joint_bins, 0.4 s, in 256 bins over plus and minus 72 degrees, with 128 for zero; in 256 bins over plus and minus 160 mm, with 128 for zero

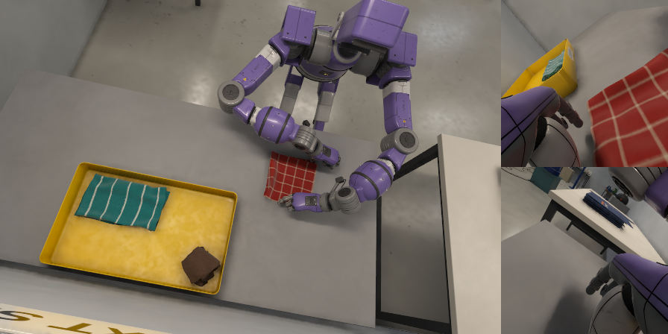R joints 112 39 -85 115 91 -45 -17, 432 45 823, 1 17 -98, 4 98 17, 58, tips 15 -3 124, 15 96 125, 6 43 74, -10 40 66. L joints 117 14 -86 55 121 -55 -57, 631 -65 824, 2 -19 -98, -9 98 -19, 58, tips 15 3 124, 15 -96 125, 7 -44 74, -10 -41 66. Torso joints 288. Base. Camera 944 -300 1882, -37 5 -93, -17 98 12

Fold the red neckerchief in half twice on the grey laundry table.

128 128 128 128 128 128 129 152 128 128 128 128 128 128 128 128 128 128 128 128 128 130 128 130 128 128 128 153 128 128 128 128 128 128 128 128 128 128 128 128 128 128 128 128
